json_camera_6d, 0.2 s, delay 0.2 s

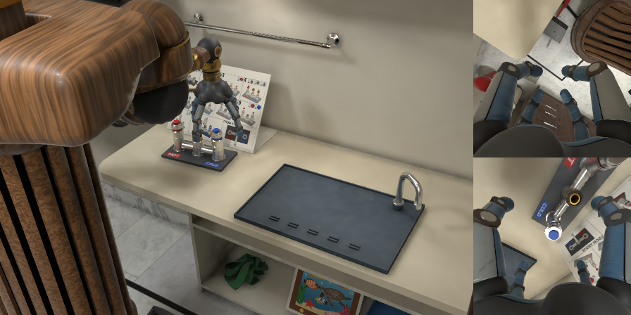R -71 -116 1869, 7 84 54, 64 -45 62, 190, tips 0 -103 179, 105 0 179, 0 106 179, -105 0 179. L -482 -106 1683, 6 84 54, 77 30 -56, 60, tips 0 40 179, 39 0 179, 0 -40 179, -40 0 179. Base. Camera 1067, -6 -84 -54
{"right": {"position": [-0.071, -0.116, 1.869], "rotation": [-0.768, -0.306, 0.563, 0.637, -0.455, 0.622], "gripper": 0.190, "thumb": [0.000, -0.103, 0.179], "index": [0.105, 0.000, 0.179], "middle": [0.000, 0.106, 0.179], "ring": [-0.105, 0.000, 0.179]}, "left": {"position": [-0.482, -0.106, 1.683], "rotation": [0.631, -0.456, 0.627, 0.773, 0.303, -0.557], "gripper": 0.060, "thumb": [0.000, 0.040, 0.179], "index": [0.039, 0.000, 0.179], "middle": [0.000, -0.040, 0.179], "ring": [-0.040, 0.000, 0.179]}, "base": [0.000, 0.000, 0.000]}

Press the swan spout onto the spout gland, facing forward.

{"right": {"position": [-0.014, -0.112, 1.830], "rotation": [-0.669, -0.374, 0.642, 0.741, -0.407, 0.535], "gripper": 0.161, "thumb": [0.000, -0.092, 0.179], "index": [0.085, 0.000, 0.179], "middle": [0.000, 0.087, 0.179], "ring": [-0.085, 0.000, 0.179]}, "left": {"position": [-0.482, -0.106, 1.683], "rotation": [0.631, -0.456, 0.627, 0.773, 0.303, -0.557], "gripper": 0.060, "thumb": [0.000, 0.040, 0.179], "index": [0.040, 0.000, 0.179], "middle": [0.000, -0.040, 0.179], "ring": [-0.040, 0.000, 0.179]}, "base": [0.000, 0.000, 0.000]}
